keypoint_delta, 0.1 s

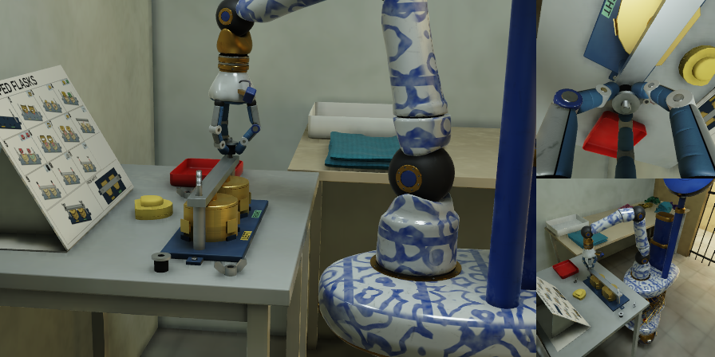R -70 296 1477, -4 100 0, -99 -4 12, 17, tips 0 -17 146, 14 8 146, -14 8 146. Base. Camera 420, 0 24 97, 100 -2 0

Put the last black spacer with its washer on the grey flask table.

R500459501486500502515501499t500506498i493496496m507496496 B500500500
